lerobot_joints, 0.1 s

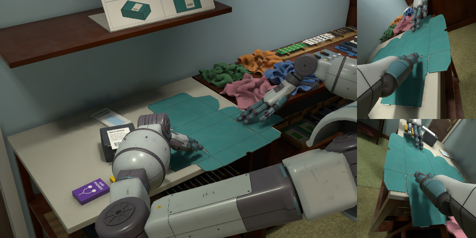R joints 70 50 -40 96 81 -70 -36, 733 -270 791, -1 -3 -100, 44 90 -4, 36, tips 72 128 92, 37 177 119, 7 193 122. L joints 85 55 -66 102 81 -54 -20, 721 198 791, 1 1 -100, -51 86 1, 35, tips 72 -128 92, 38 -178 119, 6 -190 125. Torso joints 399. Base. Camera -288 881 1732, 70 -48 -52, -57 -82 -2
{"right_j1.pos": 69.5, "right_j2.pos": 50.1, "right_j3.pos": -40.0, "right_j4.pos": 95.6, "right_j5.pos": 80.6, "right_j6.pos": -69.9, "right_j7.pos": -36.3, "right_grip.pos": 31, "right_thumb_x.pos": 72.0, "right_thumb_y.pos": 128.1, "right_thumb_z.pos": 91.6, "right_index_x.pos": 37.1, "right_index_y.pos": 177.1, "right_index_z.pos": 119.0, "right_middle_x.pos": 6.7, "right_middle_y.pos": 192.7, "right_middle_z.pos": 121.9, "left_j1.pos": 84.9, "left_j2.pos": 54.6, "left_j3.pos": -65.8, "left_j4.pos": 101.9, "left_j5.pos": 80.9, "left_j6.pos": -53.7, "left_j7.pos": -20.1, "left_grip.pos": 30, "left_thumb_x.pos": 72.4, "left_thumb_y.pos": -127.8, "left_thumb_z.pos": 91.9, "left_index_x.pos": 37.9, "left_index_y.pos": -177.6, "left_index_z.pos": 119.4, "left_middle_x.pos": 6.0, "left_middle_y.pos": -189.5, "left_middle_z.pos": 125.5, "t1.pos": 398.6, "forward.pos": 0.0, "left.pos": 0.0, "turn_left.pos": 0.0}

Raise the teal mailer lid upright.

{"right_j1.pos": 70.1, "right_j2.pos": 49.6, "right_j3.pos": -40.7, "right_j4.pos": 95.1, "right_j5.pos": 79.9, "right_j6.pos": -70.8, "right_j7.pos": -35.9, "right_grip.pos": 29, "right_thumb_x.pos": 72.0, "right_thumb_y.pos": 128.0, "right_thumb_z.pos": 91.6, "right_index_x.pos": 37.0, "right_index_y.pos": 177.0, "right_index_z.pos": 119.2, "right_middle_x.pos": 5.7, "right_middle_y.pos": 188.7, "right_middle_z.pos": 126.9, "left_j1.pos": 85.6, "left_j2.pos": 53.9, "left_j3.pos": -66.6, "left_j4.pos": 101.1, "left_j5.pos": 80.5, "left_j6.pos": -56.0, "left_j7.pos": -19.6, "left_grip.pos": 17, "left_thumb_x.pos": 72.3, "left_thumb_y.pos": -127.5, "left_thumb_z.pos": 92.2, "left_index_x.pos": 38.0, "left_index_y.pos": -177.7, "left_index_z.pos": 119.2, "left_middle_x.pos": 8.0, "left_middle_y.pos": -178.6, "left_middle_z.pos": 136.4, "t1.pos": 398.2, "forward.pos": 0.0, "left.pos": 0.0, "turn_left.pos": 0.0}
